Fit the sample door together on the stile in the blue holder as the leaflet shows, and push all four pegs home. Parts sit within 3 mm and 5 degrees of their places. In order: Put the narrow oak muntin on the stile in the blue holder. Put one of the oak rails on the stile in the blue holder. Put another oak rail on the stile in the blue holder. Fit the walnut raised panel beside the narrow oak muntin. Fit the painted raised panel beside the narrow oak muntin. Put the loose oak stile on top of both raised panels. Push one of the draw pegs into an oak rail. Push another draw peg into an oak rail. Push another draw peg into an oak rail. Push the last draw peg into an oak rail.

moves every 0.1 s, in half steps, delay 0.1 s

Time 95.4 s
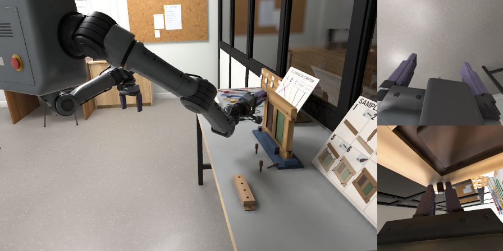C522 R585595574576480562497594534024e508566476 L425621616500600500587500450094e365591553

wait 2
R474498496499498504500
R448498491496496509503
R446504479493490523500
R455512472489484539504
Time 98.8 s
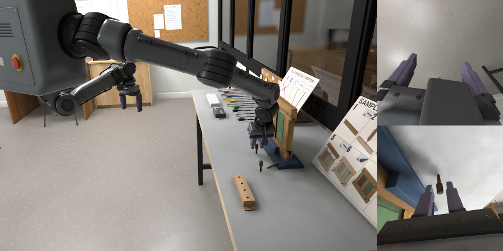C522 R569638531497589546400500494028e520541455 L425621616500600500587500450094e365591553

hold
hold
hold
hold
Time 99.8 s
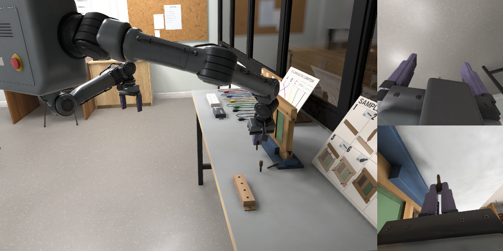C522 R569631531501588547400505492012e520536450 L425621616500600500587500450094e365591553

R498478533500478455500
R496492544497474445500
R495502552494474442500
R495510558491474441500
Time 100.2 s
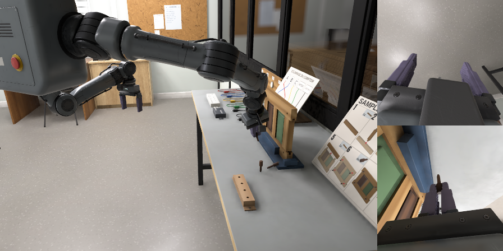C522 R568627539524585548412539474012e520535447 L425621616500600500587500450094e365591553

R495516564486476441500
R494520566484478442500
R496524567480478441500e495540562
R498526566475480441500e493540574
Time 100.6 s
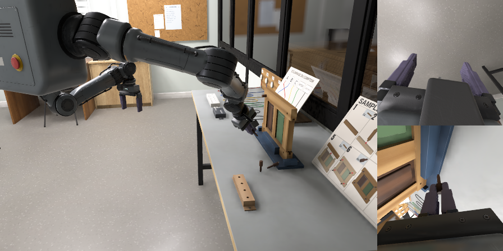C522 R568630553550574545443568454012e520543457 L425621616500600500587500450094e365591553

R504522563473482442500e488542581
R508522559470486444500e482540587
R515520551468488445500
R521516545467490447500
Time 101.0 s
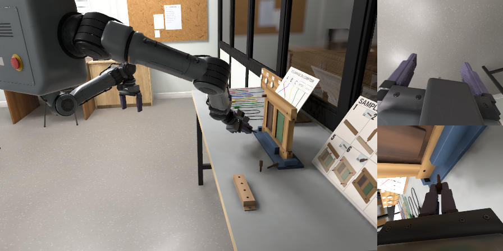C522 R569635567573556539481571433012e516551476 L425621616500600500587500450094e365591553

R530512533472494455500
R534506524478496468500
R532502512486498482500
R523498507495500492500
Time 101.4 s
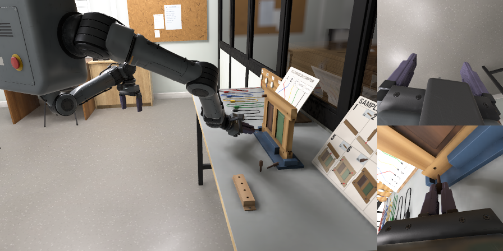C522 R575638573586540533504559419012e510556490 L425621616500600500587500450094e365591553

R512498502
hold
hold
hold
R502500501
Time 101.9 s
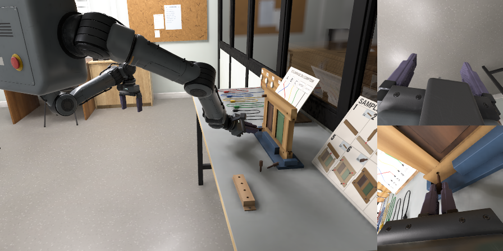C522 R577637574587538532505558419012e510556491 L425621616500600500587500450094e365591553

R506500500501500498500
R511500500
R511502500
R510502502
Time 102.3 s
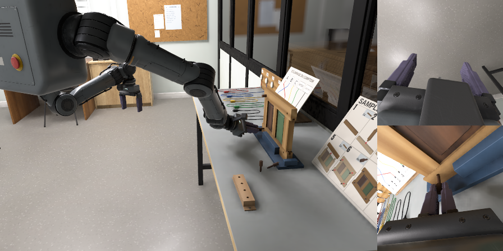C522 R579637574587537532505558419012e510557492 L425621616500600500587500450094e365591553

R510500502
R511500500
R511500500
R511500500
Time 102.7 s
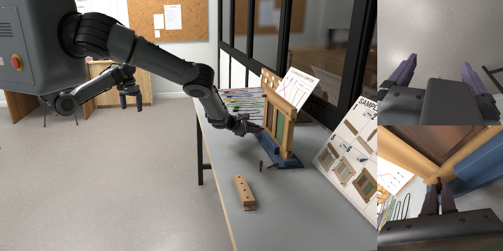C522 R582638574587537532505558419012e509557493 L425621616500600500587500450094e365591553

R510500502
R511500500
R511500500
R510500502
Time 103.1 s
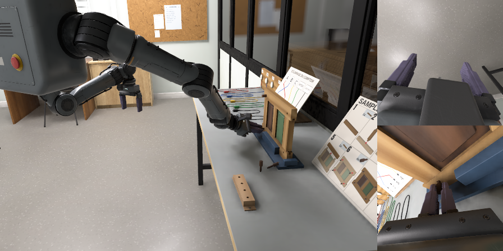C522 R584638574587537532505558419012e508558494 L425621616500600500587500450094e365591553

R510500502
R506500500
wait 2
R503500499498500499512
hold
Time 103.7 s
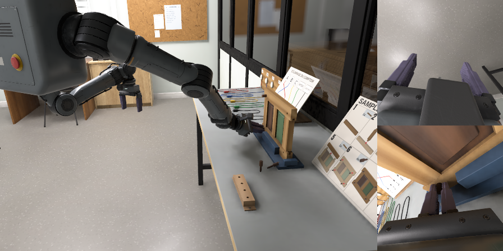C522 R585638574587538532505558419012e508558495 L425621616500600500587500450094e365591553

hold
hold
hold
hold
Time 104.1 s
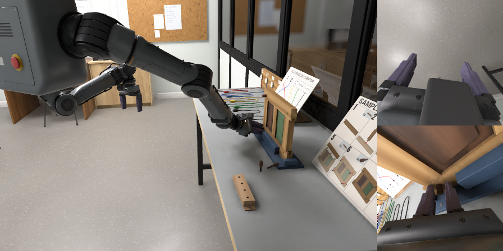C522 R585638574587538532505557418024e508558495 L425621616500600500587500450094e365591553

hold
hold
R474494494503500503500
R447490486505500510503
R444490468509498523500
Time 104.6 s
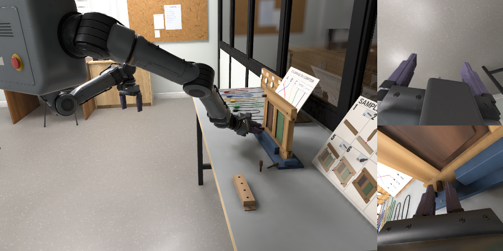C522 R580637573586540533503559419024e511556489 L425621616500600500587500450094e365591553

R450488451514498535505
R462482432518498548500e542448385
R470478416519498557500e534438376
R479476404516502558500
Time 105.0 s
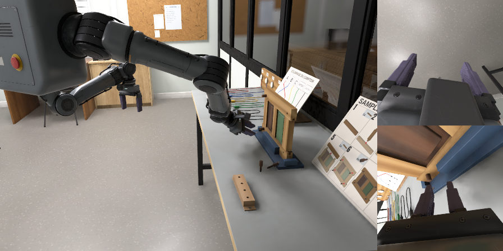C522 R571633558568561540483567427029e519545465 L425621616500600500587500450094e365591553

R482476395515504557500
R486476392511504556500
R488478391508504552500
R491478389505506553500
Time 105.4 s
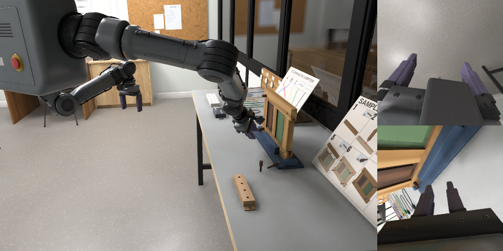C522 R567627535541580545454560434029e520531442 L425621616500600500587500450094e365591553

R492482388505508555500
R493486388502510556500
R495490391497510559500
R495496400494512562500
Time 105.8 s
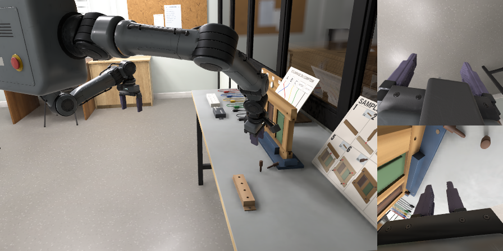C522 R565624511508590544429536439029e517523432 L425621616500600500587500450094e365591553

R496506411492512561500
R493518433491510550500
R492526459492508538500
R495526479496504522500
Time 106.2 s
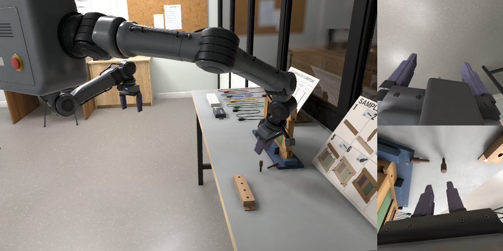C522 R564628495477589539417504444029e519528439 L425621616500600500587500450094e365591553

R498520493499502508500
R500512496
hold
hold
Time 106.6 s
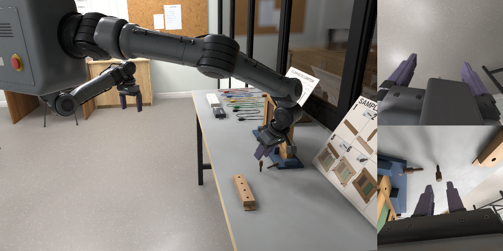C522 R564630494475588539416500445029e520531442 L425621616500600500587500450094e365591553

hold
R500512500499500502500
R498524499
R498530499
R500528500
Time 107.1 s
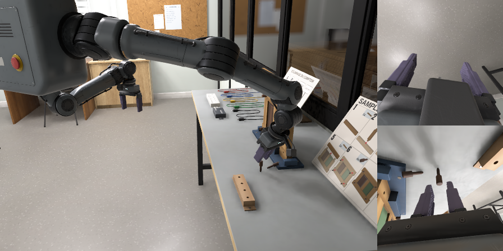C522 R564635494474588539416499445029e520533445 L425621616500600500587500450094e365591553

R501520498
R500512500
hold
R500502500
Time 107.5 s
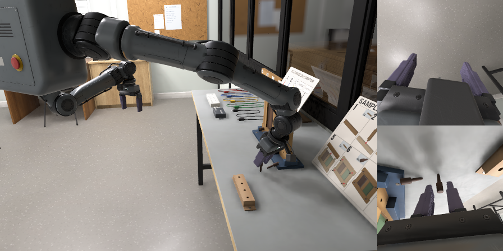C522 R564638494474588539416499445029e520535446 L425621616500600500587500450094e365591553

R500502500500500500472
hold
hold
hold
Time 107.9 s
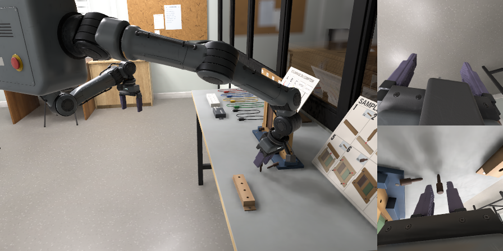C522 R564638494474588539416499445026e520535446 L425621616500600500587500450094e365591553

hold
hold
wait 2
R502470501500498496500
R502446501501498492500
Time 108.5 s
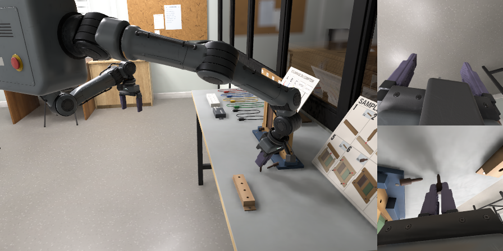C522 R564637494474588539417500445011e520534444 L425621616500600500587500450094e365591553

R507446503503496480500
R508458512507492464500
R508476518510490450500
R512490524510488440500
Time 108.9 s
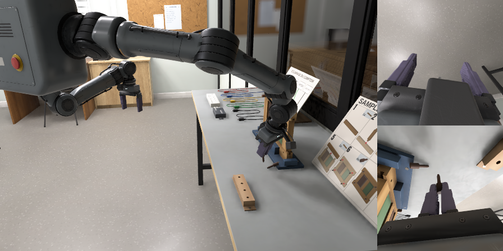C522 R566627496491591541421519441011e516522430 L425621616500600500587500450094e365591553

R515500529506486434500
R516508532502488432500
R516516530498490433500
R516522530493490433500
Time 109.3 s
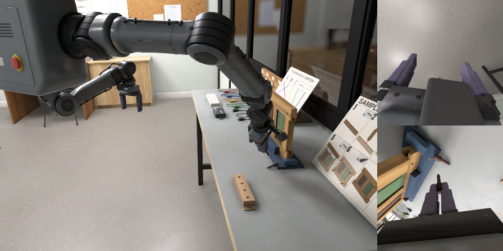C522 R569627502531584544446554435011e514519425 L425621616500600500587500450094e365591553

R518524531489492434500
R520526527485494432500
R521528523481498433500e511570549
R523528517479500436500e509580561
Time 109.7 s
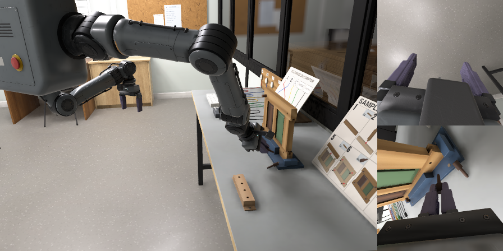C522 R573632508566563540481566427011e516531433 L425621616500600500587500450094e365591553

R527522514482502446500e502582561
R529522509484502458500e498568555
R526516506488502474500e498546540
R521506506
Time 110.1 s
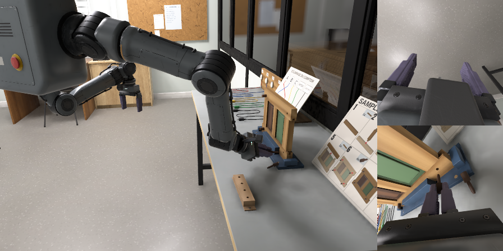C522 R579637511585541532503559419011e517544444 L425622616500600500587500450094e365591553

R513502501499500497500
hold
R498502499
hold
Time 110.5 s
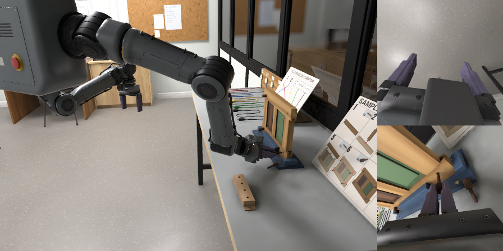C522 R581637511586539532504558418011e517545445 L425621616500600500587500450094e365591553

hold
hold
R504500501
R508500501
R510500502500498500500
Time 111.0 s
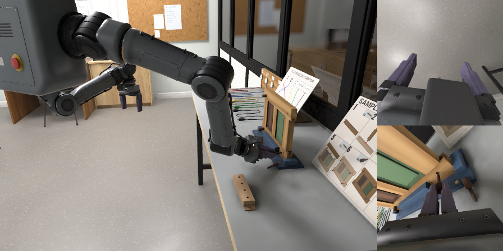C522 R581637511586539532504558418011e517545445 L425621616500600500587500450094e365591553

R510500502
R511500500
R511500500
R510498502
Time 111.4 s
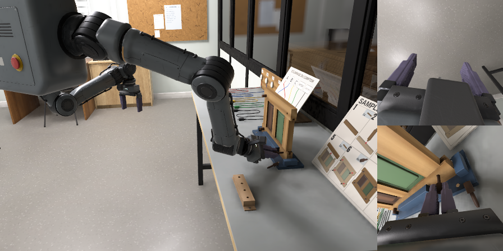C522 R584637511586539532505558418011e517545445 L425621616500600500587500450094e365591553

R510500502
R511500500
R509500499
R511500500
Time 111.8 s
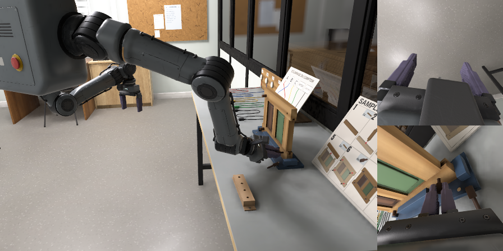C522 R586637512586539533505558419011e517545445 L425621616500600500587500450094e365591553

R510500502
R510500502
R510500502
R508500501
